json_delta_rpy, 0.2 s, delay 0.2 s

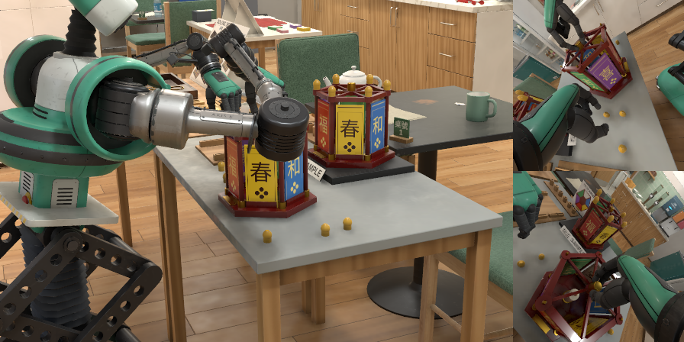R 484 -72 975, 1 -3 -100, 100 10 1, 13, tips 16 32 124, 24 61 125, 6 60 125, -11 43 56, -22 42 51. L 500 152 915, -1 0 -100, -11 99 0, 20, tips 15 -23 124, 15 -71 126, 6 -44 74, -10 -41 66, -22 -39 60. Base. Camera -449 -1445 1398, 52 79 -32, 83 -56 -3

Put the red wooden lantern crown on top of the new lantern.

{"right": {"position": {"x": -0.4, "y": -0.3, "z": -0.4}, "grip": 0.00}}
